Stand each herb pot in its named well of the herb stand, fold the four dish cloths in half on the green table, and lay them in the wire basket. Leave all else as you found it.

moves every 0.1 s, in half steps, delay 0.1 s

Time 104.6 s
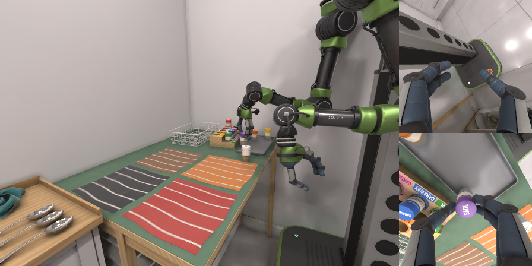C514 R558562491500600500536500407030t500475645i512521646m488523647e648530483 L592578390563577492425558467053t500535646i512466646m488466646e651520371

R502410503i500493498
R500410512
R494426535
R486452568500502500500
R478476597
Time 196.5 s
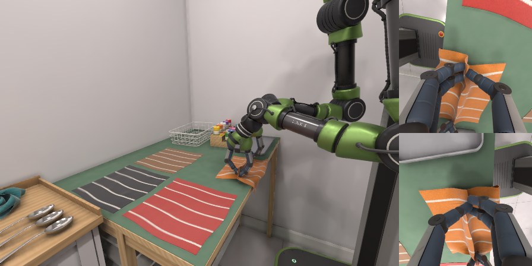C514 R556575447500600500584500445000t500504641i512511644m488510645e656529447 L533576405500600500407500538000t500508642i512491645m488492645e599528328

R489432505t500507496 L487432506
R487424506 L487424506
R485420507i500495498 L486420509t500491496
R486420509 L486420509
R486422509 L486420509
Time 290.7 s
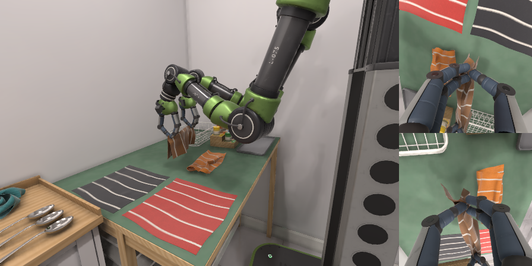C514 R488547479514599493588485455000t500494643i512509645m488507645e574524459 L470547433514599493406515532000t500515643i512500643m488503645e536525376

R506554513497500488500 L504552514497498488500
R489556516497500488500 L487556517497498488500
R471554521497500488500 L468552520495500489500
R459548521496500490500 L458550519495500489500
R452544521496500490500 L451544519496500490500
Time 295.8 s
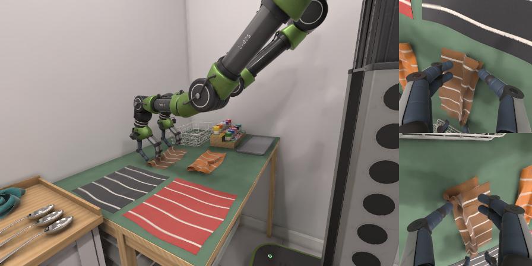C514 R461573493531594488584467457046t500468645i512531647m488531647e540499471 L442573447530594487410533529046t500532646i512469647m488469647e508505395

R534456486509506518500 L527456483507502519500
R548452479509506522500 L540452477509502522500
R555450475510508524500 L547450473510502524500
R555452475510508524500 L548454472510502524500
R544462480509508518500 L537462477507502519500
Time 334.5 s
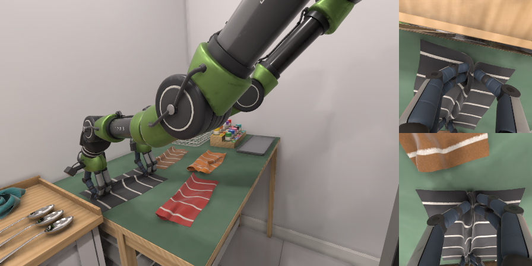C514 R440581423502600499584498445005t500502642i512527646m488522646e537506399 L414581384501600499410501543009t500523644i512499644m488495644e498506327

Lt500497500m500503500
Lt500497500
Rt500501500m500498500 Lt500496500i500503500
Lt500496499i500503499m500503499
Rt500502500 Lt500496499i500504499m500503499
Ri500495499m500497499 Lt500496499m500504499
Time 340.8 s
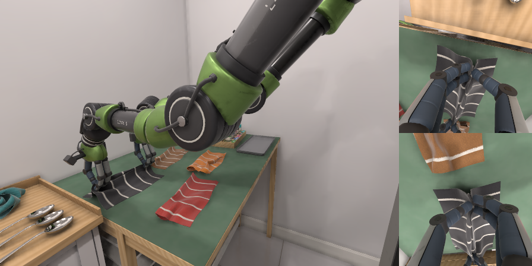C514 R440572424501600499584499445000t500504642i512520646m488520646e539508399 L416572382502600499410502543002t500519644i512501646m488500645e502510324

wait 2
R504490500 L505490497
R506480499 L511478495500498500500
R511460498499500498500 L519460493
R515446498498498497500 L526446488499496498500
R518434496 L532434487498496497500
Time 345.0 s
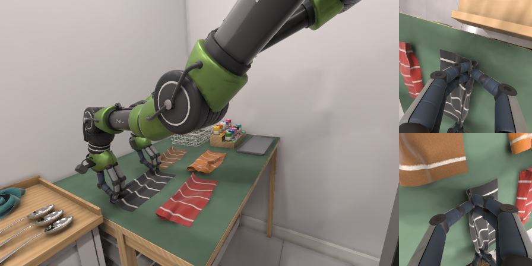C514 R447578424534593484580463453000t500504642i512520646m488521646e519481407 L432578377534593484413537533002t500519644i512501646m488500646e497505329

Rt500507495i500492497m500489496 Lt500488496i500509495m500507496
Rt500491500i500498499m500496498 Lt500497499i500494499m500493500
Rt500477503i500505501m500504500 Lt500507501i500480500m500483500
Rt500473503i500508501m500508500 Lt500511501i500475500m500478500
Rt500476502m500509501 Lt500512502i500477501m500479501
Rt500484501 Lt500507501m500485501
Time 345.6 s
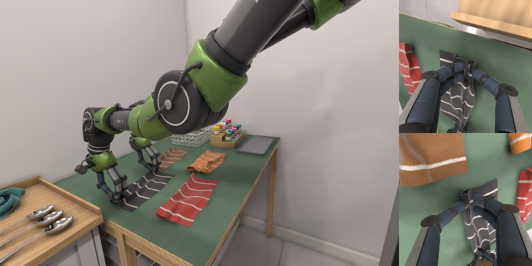C514 R447578424534593484580463453020t500486645i512523646m488522646e519481407 L432578377534593484413537533019t500523645i512486646m488487646e497505329

Lt500502500
hold
Rt500499500
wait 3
R506494499501500502500e511520498 L502494499
R506490499502500503500e535558492 L502490499500500504500
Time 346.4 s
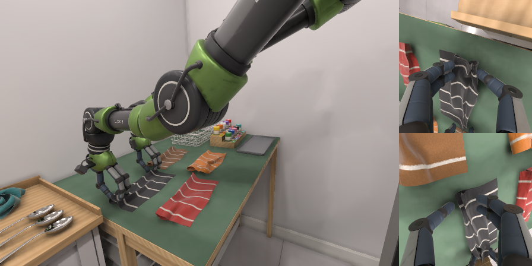C514 R447578424534593484580463453040t500471645i512528646m488528646e519481407 L432578377534593484413537533040t500529645i512472647m488473647e497505329

R508482497503500508500e555588487 L502482499503500508500
R512474497505500511500 L504474500505500511500
R516468495507500515500 L503470501507500515500
R515466493509500518500 L502470499508500516500
R515470490510500520500 L502474499510500520500
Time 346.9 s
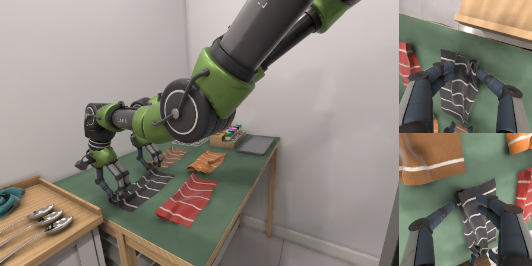C514 R448575424529595486582468452040t500471645i512528646m488528646e530498404 L431574377528595486411531534040t500529645i512472647m488473647e501508327

R515472490510498524500 L501476497512502523500
R518476491512498526500 L503478498514502526500
R520478490512498526500 L503478498512502526500
R518482491509498522500 L503482498509502522500
R515488493508498516500 L502486499508502516500
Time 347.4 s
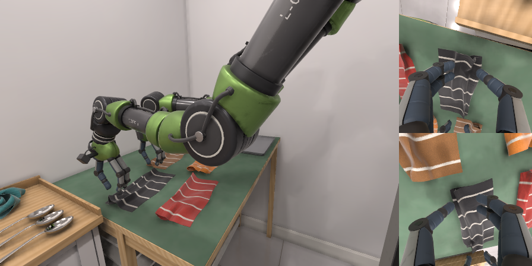C514 R451569422510599495586488451040t500471645i512528646m488528646e547514399 L431569377510599495408512537040t500529645i512472647m488473647e511517320

R508492497
R503496498
R502498499501500502500 L502498499501500502500
hold
hold
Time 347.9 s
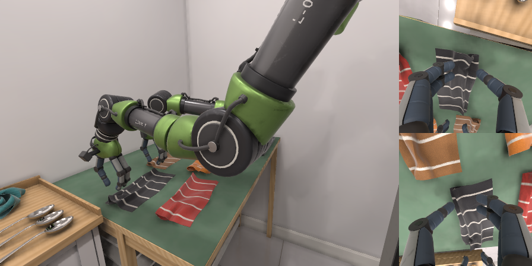C514 R452568421505600498587495451040t500471645i512528646m488528646e550516398 L431568377505600498408505538040t500529645i512472647m488473647e513519319

hold
hold
hold
R497506499 L497508502
R491516501 L494518506
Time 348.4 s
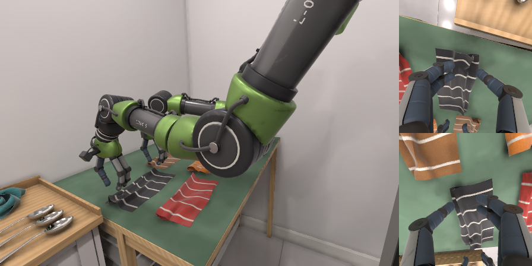C514 R452568421505600498587495451040t500471645i512528646m488528646e550516398 L431568377504600498408505538040t500529645i512472647m488473647e513519318

R485532502 L488532510500502500500
R482540504 L484540512
R485540502 L486540511500504500500
R489534502 L493534507
R496528500 L498528504
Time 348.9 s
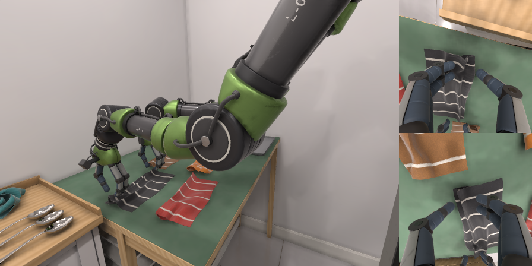C514 R449575422505600498587495451040t500471645i512528646m488528646e547514398 L428575379505600498408505539040t500529645i512472647m488473647e510517320

R500524500 L500524500
R502522499 L502522499
R503520501 L502518499
L502512499
hold
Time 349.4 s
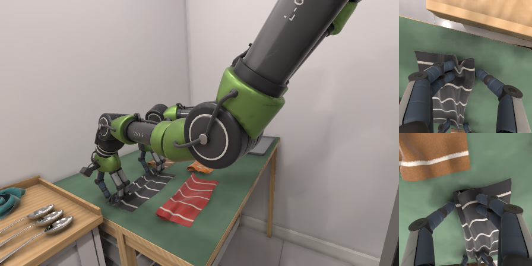C514 R449581422505600498587495451040t500471645i512528646m488528646e546514398 L428581379505600498408505540040t500529645i512472647m488473647e510516321

R502500499
Lt500501501
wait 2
Rt500505500i500496500m500496500 Lt500495500i500505500m500505500
hold
Ri500496500m500496500 Lt500495500i500505500m500505500
Rt500505500i500496500m500496500 Lt500495500i500505500m500505500
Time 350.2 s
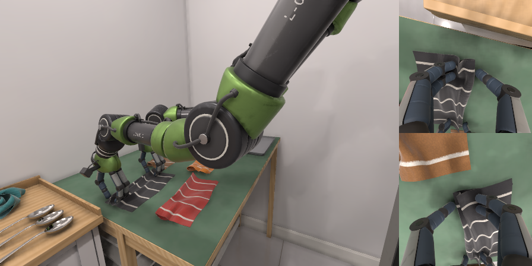C514 R449581422505600498587495451035t500474645i512525646m488526646e546513398 L427581380504600498408505540034t500526646i512475647m488475647e510516321

Rt500505500i500496500m500496500 Lt500495500i500505500m500505500
Rt500505500i500496500m500496500 Lt500495500i500505500m500505500
Rt500505500i500496500m500496500 Lt500494500i500505500m500505500
Rt500505500i500496500m500496500 Lt500494500i500506500m500505500
Rt500505500i500496500m500496500 Lt500494500i500506500m500505500
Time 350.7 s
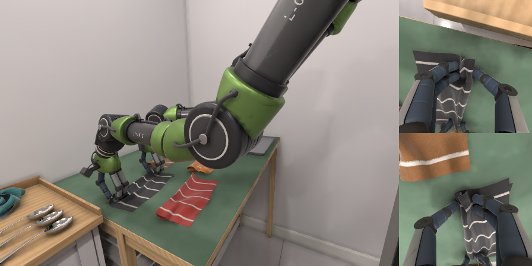C514 R449581422505600498587495451023t500480646i512520646m488520646e546514398 L427581380504600498408505540023t500521646i512481647m488482647e510516321

Rt500505500i500496500m500496500 Lt500494500i500506500m500505500
Rt500505500i500495500m500496500 Lt500493500i500506500m500505500
Rt500505500m500496500 Lt500493499i500506499m500505500
Rt500505500i500495500m500496500 Lt500493500i500506500m500505500
Rt500506500i500495500m500496500 Lt500494500i500506500m500506500
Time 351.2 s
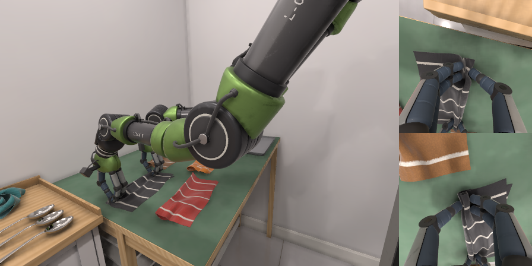C514 R449581422505600498587495451012t500487646i512516647m488515646e546513398 L427581380504600498408505540008t500513646i512489647m488488647e510516321

Rt500506500i500495500m500495500 Lt500494500i500506500m500506500
Ri500494500m500494500 Lt500497499i500507499m500507499
Rt500501499i500493499m500493499 Lt500498499i500508499m500508499
Ri500492499m500492499 Li500503498m500509498
Rt500500499i500492499m500493499 L502504499t500488495i500509496m500508496
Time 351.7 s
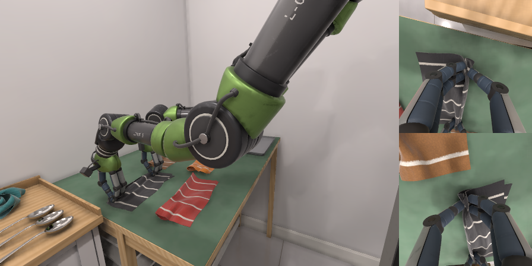C514 R449581422505600498587495451005t500490647i512512648m488512648e546513398 L428580380504600498408505540002t500511647i512492648m488493648e510516321

Ri500493499m500493499 Lt500480491i500514493m500513493
Ri500498499m500493499 Lt500474486i500519490m500517490
Rm500493499 Lt500476487
Rt500506498i500494498m500495498 Li500518491
Rt500514493i500487495m500489494
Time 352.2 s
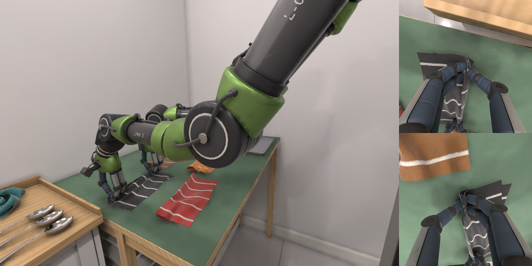C514 R449581422505600498587495451003t500488646i512509647m488507648e546513398 L428581380504600498408505540000t500508646i512494647m488495647e510516321

Rt500521489i500482492m500483491
Rt500523488i500481491m500481490
Rt500523488i500482491
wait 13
Lt500481489i500515492m500514492
Lt500494496i500502497m500502497
Lt500510499i500488499m500488499
Lt500516500i500483500m500483500
Lt500518501i500482500m500482500
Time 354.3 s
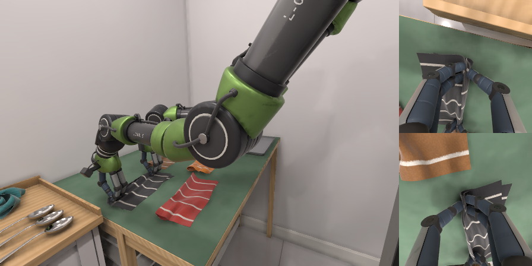C514 R448581422505600498587495451001t500489646i512507647m488507647e546513398 L428581380505600498408505540005t500511644i512490646m488490646e510516321

Lt500515501i500485501m500489501
Li500489501m500496501
Li500498501
Lt500498500i500503500m500502500
Lt500490498i500509498m500506498
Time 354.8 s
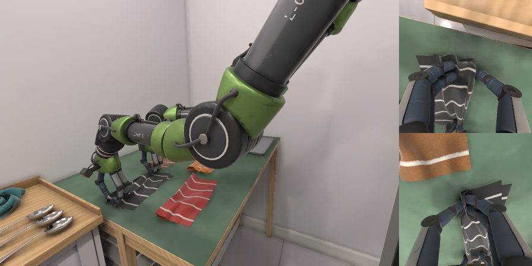C514 R449581422505600498587495451001t500489646i512507647m488507647e546513398 L428581379505600498408505540035t500527645i512473647m488477647e510516321

L500498500t500483495i500513496m500511496
L500492500t500483494i500513496m500512496
L500484500t500491498i500507499m500507499
L499480503t500499501i500502501m500501501
L499478503t500504503i500498502
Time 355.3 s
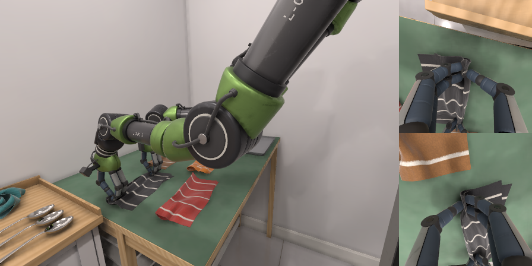C514 R448581422505600498587495451001t500489646i512507647m488507647e546513398 L427580380505600498408505540006t500510640i512487643m488488644e510516321

L501478502t500504503m500498502
L502478499t500504502i500498501
L503478498t500503502m500498501
L505478497t500508502i500494502m500493501
L505480497t500509502i500492502m500491501
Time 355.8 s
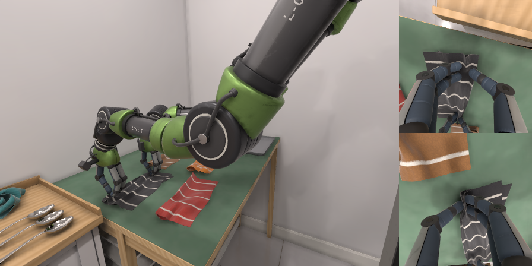C514 R448581422505600498587495451001t500489646i512507647m488507647e546513398 L427575380505600498408505539014t500516644i512484645m488486646e510516321

L505484497i500493501
Lt500504500
hold
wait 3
L498504501501500502500t500498500i500502500m500502500
L497512502502500503500t500495499i500505499m500505499
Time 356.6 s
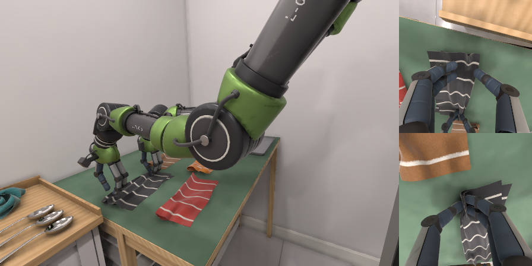C514 R448581422505600498587495451001t500489646i512507647m488507647e546513398 L428573379505600498408505540030t500524645i512477647m488477647e510517321

L494520501503500505500t500499500i500502500m500502500
L494524501501500506500
L496522500m500499500
L498518501i500499500m500499500
L500516500501500502500
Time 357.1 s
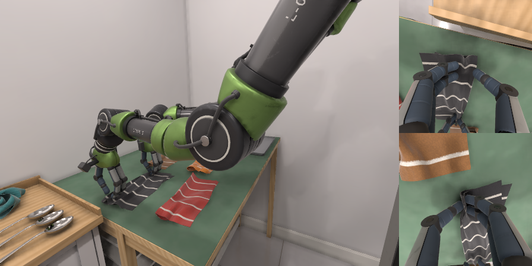C514 R448581422505600498587495451001t500489646i512507647m488507647e546513398 L426577380502600499408502540026t500522645i512479647m488479647e510517320

L500514500
L502512499
L502512499
hold
hold
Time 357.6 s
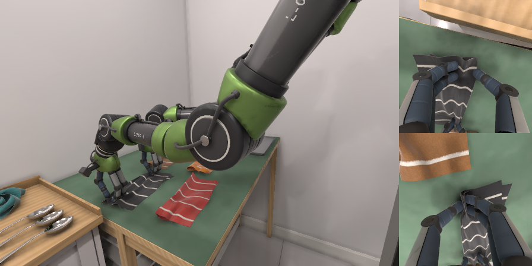C514 R448581422505600498587495451001t500489646i512507647m488507647e546513398 L426580380501600499408501540027t500523645i512479646m488479647e510517320

hold
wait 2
Lt500496500i500504500m500505500
hold
Lt500496500i500504500
Lt500495500i500505500m500505500
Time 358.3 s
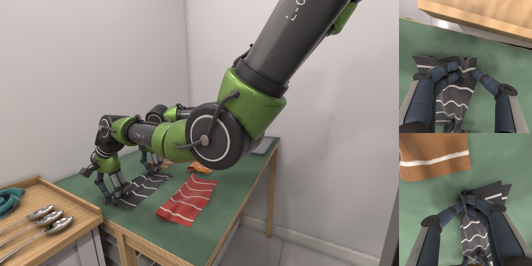C514 R449581422505600498587495451001t500489646i512507647m488507647e546513398 L426581380501600499408501540023t500520645i512480646m488481647e510517321

Lm500505500
Lt500495500i500505500m500506500
Lt500495500i500505500m500506500
Lt500495500i500505500m500502499
Lt500495500i500505500
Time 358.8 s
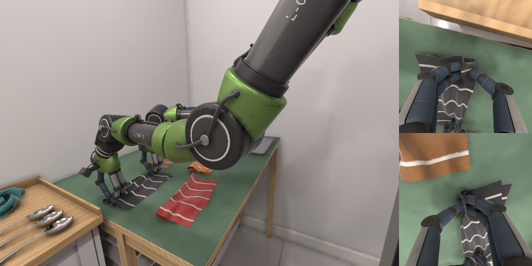C514 R449581422505600498587495451001t500489646i512507647m488507647e546513398 L426581380501600499408502540014t500515646i512485647m488484648e510517321

Lt500494500i500505500
Lt500494500i500505500
Lt500494500i500506500
Lt500498499i500506500
Li500507499
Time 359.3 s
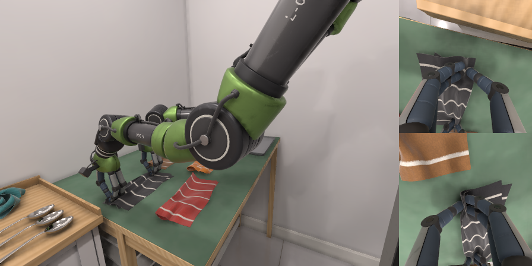C514 R449581422505600498587495451001t500489646i512507647m488507647e546513398 L426580380501600499408501540006t500510647i512491647m488485647e510517321

Li500507499
Lt500494498i500504498m500502500
Lt500490497i500506497m500504499
Lt500488495i500507496m500506498
hold
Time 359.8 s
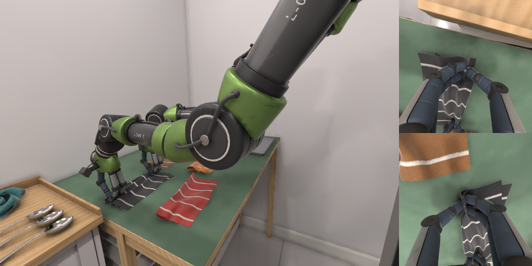C514 R449581422505600498587495451001t500489646i512507647m488507647e546513398 L426580380501600499408501540002t500508646i512493647m488486646e510517321

hold
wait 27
R503496501 L503498498
R503492501 L503494498
R502488499 L503490498t500492497
R502484499 L503486498
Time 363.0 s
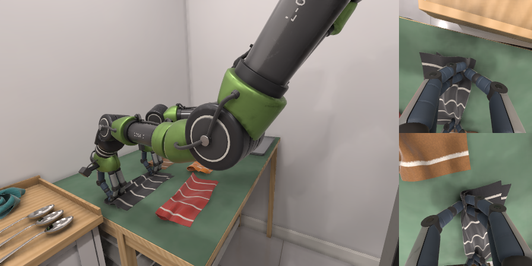C514 R449580422505600498587495451001t500489646i512507647m488507647e546514398 L426580380501600499408501540000t500506645i512493647m488489645e510517320

R506476499 L505478497
R508468497 L507470496499500498500
R511462498 L510464494
R512462497 L511462495498500497500
R512462497 L513462494498500497500
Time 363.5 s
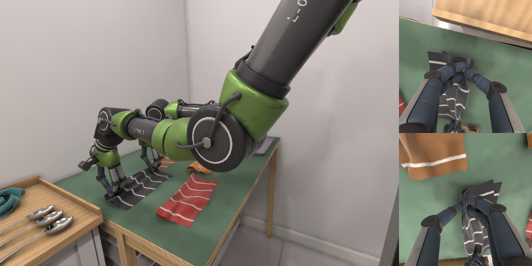C514 R449575422504600498587495451001t500489646i512507647m488507647e547515398 L427575379502600499408502540000t500505645i512493647m488489645e511517320

R512462497 L511460495498500497500
R511464495 L510464494498500497500
R510470496 L508470495
R508480497 L507480496
hold
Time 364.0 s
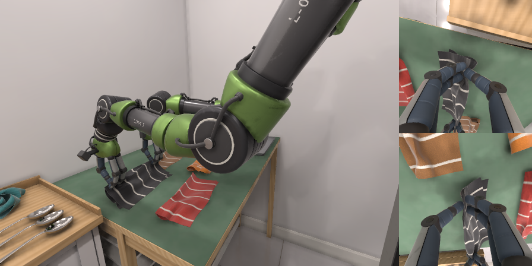C514 R451568421504600498587495451001t500489646i512507647m488507647e550516398 L429568378504600498408505540000t500505645i512493647m488489645e511518320

hold
hold
R503490501m500482491 L503490501t500492496i500509496m500503498
R506478501500502500500t500521489i500483492m500483491 L504480500499500498500t500487493i500513494m500508497
R508460502499502498500i500484492 L510460501t500485492i500514494m500509497
R514446503499504498500t500520490m500484492 L513446501m500508497
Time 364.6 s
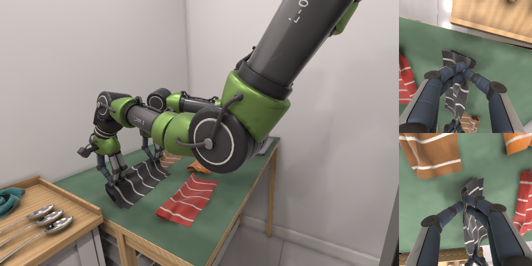C514 R452565421505600498587495451001t500489646i512507647m488507647e550516398 L430565378505600497408505539000t500505644i512493647m488490645e512518320

R515436505499504498500i500484493 L517434504499500498500
R518432505499504498500 L518432503
R518430505498504497500i500485493 L519430504498500497500
R519430507t500519491 L520430506
R522432512498504497500 L522432509498500497500
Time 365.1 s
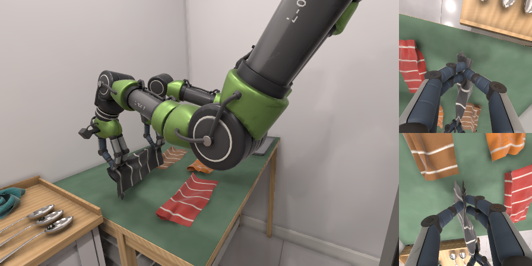C514 R455552422506600497586493449001t500489646i512507647m488507647e550516398 L433552379506600497408507539000t500505644i512493647m488491645e511517321

R527434516501504497500 L528434515
R535436525501506497500 L538438523
R545440533501508497500 L548440531499502498500
R555448546499508498500 L558448544
R562454553499508498500m500485493 L565452551501504497500
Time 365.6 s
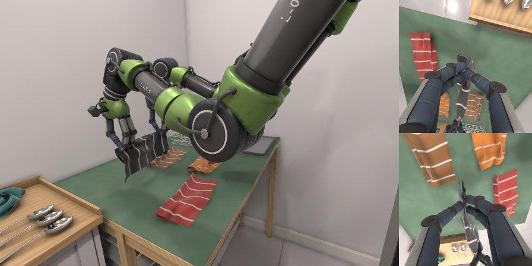C514 R461539427507600496583492445001t500489646i512507647m488507647e549515400 L440539384507600496409508540000t500504644i512493647m488491645e511515325

R566460560501508497500 L569460558
R569464561501510497500 L572462559501504497500
R570466562501510497500 L573466560499504498500
R567466562501510497500 L571466560499504498500
R565468558501508497500 L567468555
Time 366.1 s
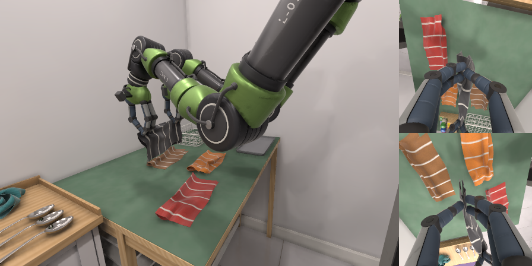C514 R475531439508600495579491440001t500489646i512507647m488507647e554517405 L454531396508600496410509542000t500504644i512493647m488491645e514514331

R558472551501508497500 L560472550499502498500
R545478538 L547478537
R530484526 L532486525i500515493
R516490514500502500500 L516492511
L507496503
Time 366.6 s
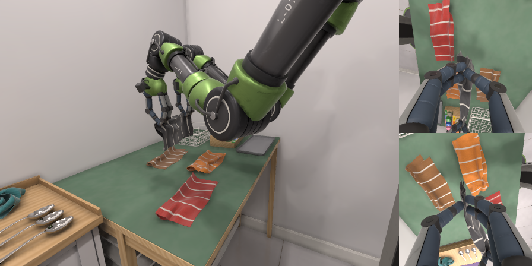C514 R485526449509599495577490437001t500489646i512507647m488507647e557518409 L465526405509599495410510543000t500504644i512493647m488491645e518511338

hold
hold
hold
hold
hold
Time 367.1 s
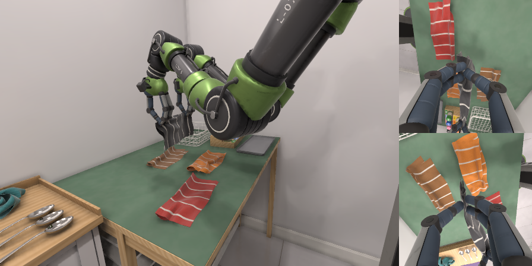C514 R485526449509599495577490437001t500489646i512507647m488507647e557518409 L465526406509599495410510543000t500504644i512493647m488491645e518511338

hold
hold
hold
B501498500
B502493500
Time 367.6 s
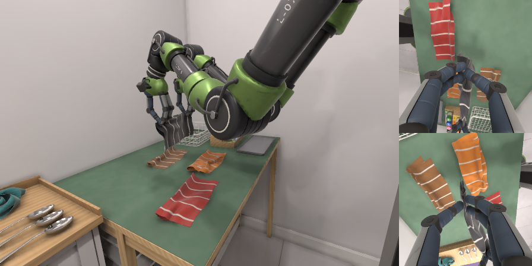C514 R485526449509599495577490437001t500489646i512507647m488507647e557518409 L465526406509599495410510543000t500504644i512493647m488491645e518511338

B505484499
L501500502500502500500 B508475498
R504500507 L503500505 B511467498
B513459497
L504498502500500500500 B516452497
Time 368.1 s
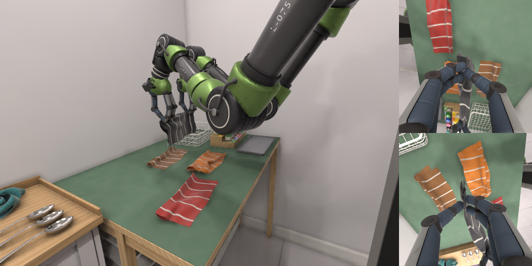C514 R487526461509599495576490436001t500489646i512507647m488507647e559518419 L467526418509599495411510544000t500504644i512493647m488491645e519511348

B518446496
L503498501 B519442496
B520437495
B521434495
B521432495
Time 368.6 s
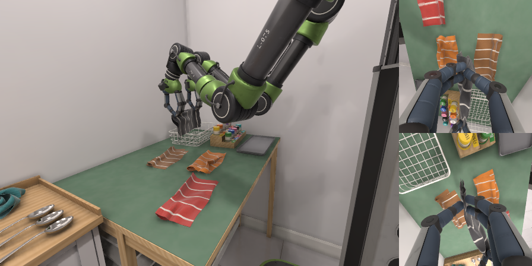C514 R495526493509599495575490435001t500489646i512507647m488507647e565518449 L474526451509599495412510546000t500504644i512493647m488491645e524511378

B522431495
B522431495
B522432496
B521435496
B520438496
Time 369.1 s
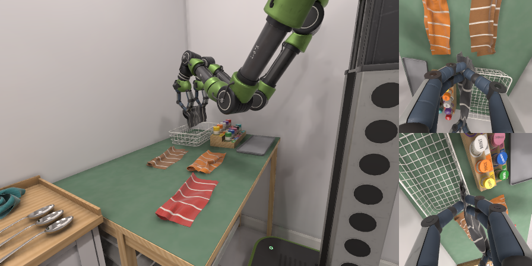C514 R504526532509599494574490434001t500489646i512507647m488507647e573518486 L482526490509599495412510547000t500504644i512493647m488491645e531511416

B518443495
B516449496
B515455497
B513462498
B510469498
